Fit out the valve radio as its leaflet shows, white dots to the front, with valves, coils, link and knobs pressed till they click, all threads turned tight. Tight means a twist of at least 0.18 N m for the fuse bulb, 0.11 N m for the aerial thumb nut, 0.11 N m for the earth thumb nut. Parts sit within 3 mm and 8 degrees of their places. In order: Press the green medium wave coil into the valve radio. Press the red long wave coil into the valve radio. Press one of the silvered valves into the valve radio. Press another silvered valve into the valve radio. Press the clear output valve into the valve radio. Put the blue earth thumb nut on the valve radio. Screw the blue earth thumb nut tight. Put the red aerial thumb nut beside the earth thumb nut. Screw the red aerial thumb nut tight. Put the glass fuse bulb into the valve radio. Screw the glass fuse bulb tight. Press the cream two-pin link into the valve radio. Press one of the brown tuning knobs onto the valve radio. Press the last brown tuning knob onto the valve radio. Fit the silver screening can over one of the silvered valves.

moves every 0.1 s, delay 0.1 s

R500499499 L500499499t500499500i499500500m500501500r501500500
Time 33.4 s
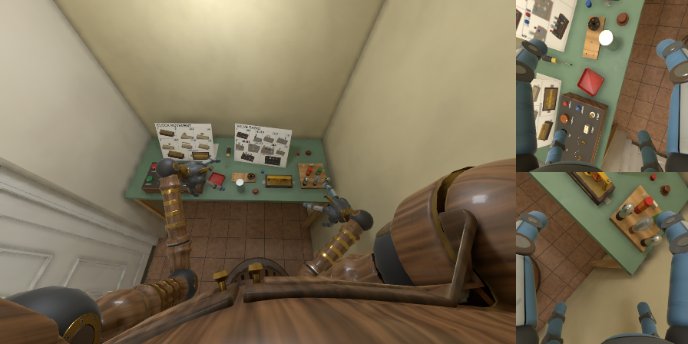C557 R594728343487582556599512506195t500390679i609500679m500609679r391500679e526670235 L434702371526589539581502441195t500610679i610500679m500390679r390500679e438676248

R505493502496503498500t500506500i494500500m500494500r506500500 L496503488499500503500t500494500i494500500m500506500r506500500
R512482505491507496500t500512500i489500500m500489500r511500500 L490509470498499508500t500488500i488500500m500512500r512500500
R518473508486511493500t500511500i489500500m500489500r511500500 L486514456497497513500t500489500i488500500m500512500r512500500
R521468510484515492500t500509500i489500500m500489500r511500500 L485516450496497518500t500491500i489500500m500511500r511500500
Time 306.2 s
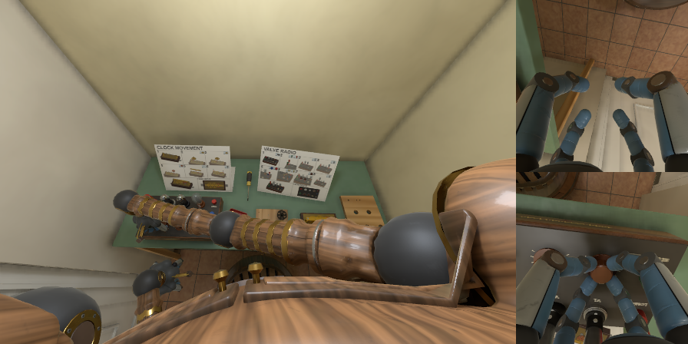C557 R381723315500600499423501563028t500476678i524500678m500523678r476499678e480638286 L399741259482598512578522442059t500540679i539500679m500461679r461500679e460649161

Rt500498500i502500500m500502500r499500500
Rt500498499i502500499m500502499r498500499
Rt500494500i506500500m500507500r493500500
Rt500488500i512500500m500512500r487500499
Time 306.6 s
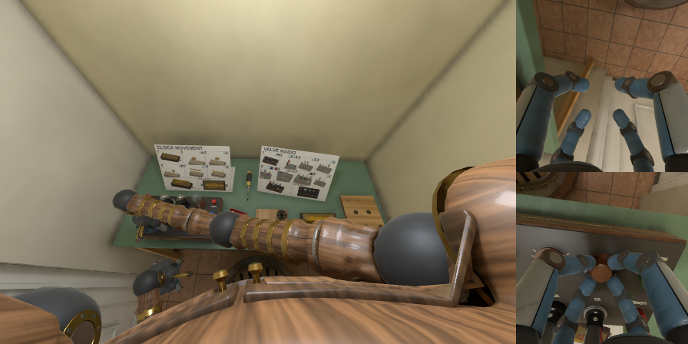C557 R381722315500600499423501563033t500473678i526500678m500526678r474499679e480637286 L399741260482598512578522442059t500540679i539500679m500461679r461500679e459649161

Rt500484501i516500501m500517501r484501500
R502499499t500489501
hold
hold
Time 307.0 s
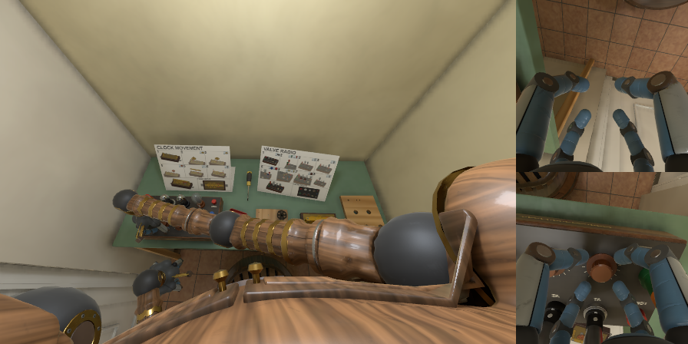C557 R381722315500600499423501563063t500458679i541500679m500541679r459500678e480638286 L399741260482598512578522442059t500540679i539500679m500461679r461500679e460649161

R501498499
R501490499
R503482499500500501500
R510480499501499503500
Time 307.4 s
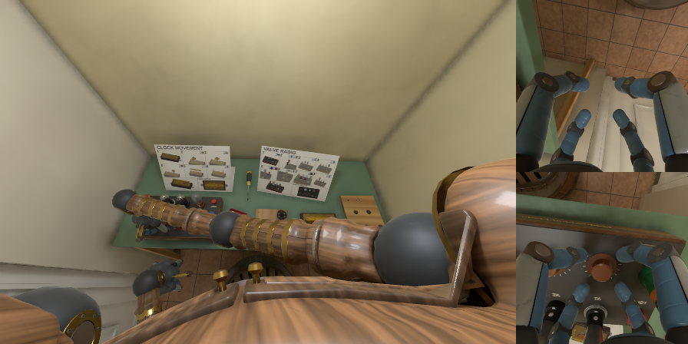C557 R381720315500600499423501563068t500456679i543500679m500544679r457500678e480638286 L399741260482598512578522442059t500540679i539500679m500461679r461500679e460649161

R518482499502499505500
R522483498502499506500
R526485498503499507500
R530490497504499510500
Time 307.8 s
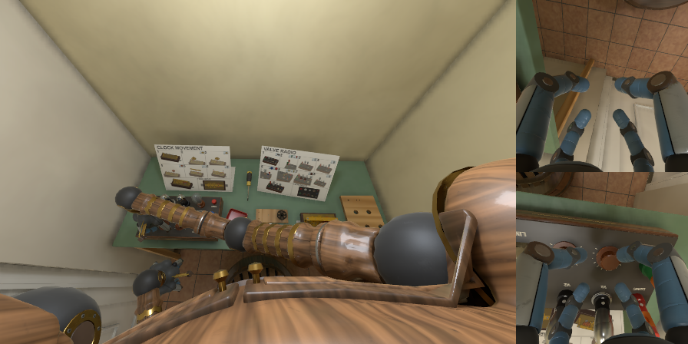C557 R386712315493600501422494562068t500456679i543500679m500544679r457500678e492649285 L399741260482598512578522442059t500540679i539500679m500461679r461500679e459649161

R533493497505499511500
R535494498506499511500
R542494497506498511500
R551494496506498511500
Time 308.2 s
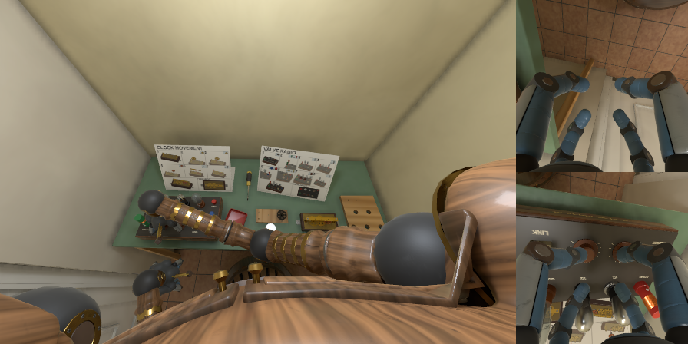C557 R399708314476597508423476560068t500456679i543500679m500544679r457500678e512664278 L399741260482598512578522442059t500540679i539500679m500461679r461500679e459649161

R557494496505498507500
R561495496504497501500
R562497496503497498500
R563499497502497496500
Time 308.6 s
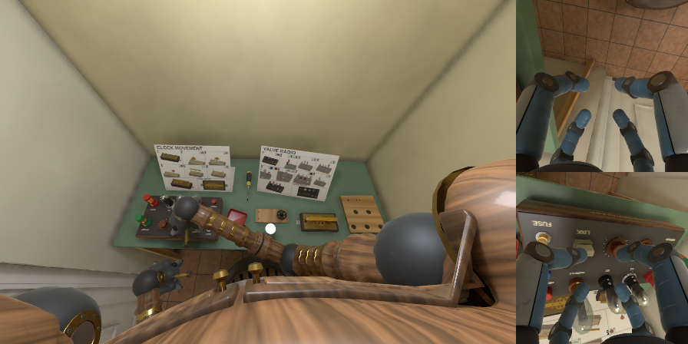C557 R422705313466593514424464554068t500456679i543500679m500544679r457500678e537674268 L398741260482598512578522442059t500540679i539500679m500461679r461500679e459649162

R564500497502497496500
R564500497502497496500
R564501496502497495500
R563502496502497495500
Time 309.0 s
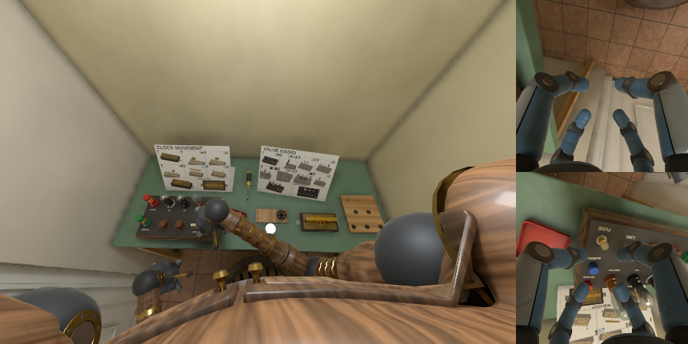C557 R449704312469594515420465549068t500456679i543500679m500544679r457500678e557677257 L398741260482598512578522442059t500540679i539500679m500461679r461500679e459649162

R563502496502497495500
R564502497502497495500
R564502497501497496500
R564503497500497496500
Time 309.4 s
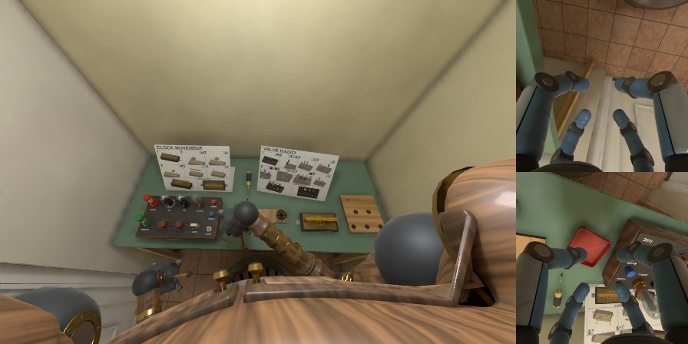C557 R476705311473595517416468544068t500456679i543500679m500544679r457500678e576675244 L398741260482598512578522442059t500540679i539500679m500461679r461500679e458649162

R564503497499497497500
R563504497498497500500e539482468
R558505498498497502500e536480468
R548507498498498502500e529480471
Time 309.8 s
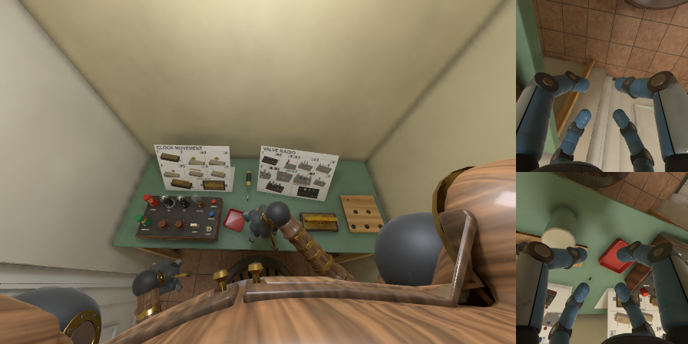C557 R504706310474596515413471540068t500456679i543500679m500544679r457500678e593669230 L398740260482598512578522442059t500540679i539500679m500461679r461500679e458649162

R532508498499499501500
R514508499
R503506501
hold
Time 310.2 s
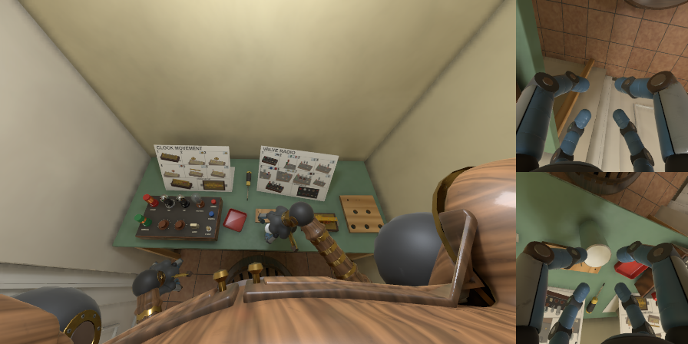C557 R518709309471595512413469539068t500456679i543500679m500544679r457500678e602662221 L398741260482598512578522442059t500540679i539500679m500461679r461500679e458649162

R499500500
hold
hold
hold
